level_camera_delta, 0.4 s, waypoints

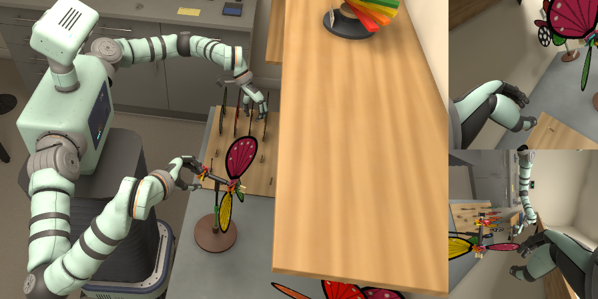R -39 713 529, 71 67 19, -4 -23 97, 26, tips 13 20 104, 20 59 106, 5 58 105. L 128 858 903, 0 98 -18, -85 10 52, 26, tips 13 -20 105, 20 -58 105, 6 -59 105. Base. Camera 1994, 3 75 66, 100 -3 0

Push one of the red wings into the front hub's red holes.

R500500500500500500501t500500500i500500500m500500500 L507626595518455503500t500500500i500499500m500500500 B500500500
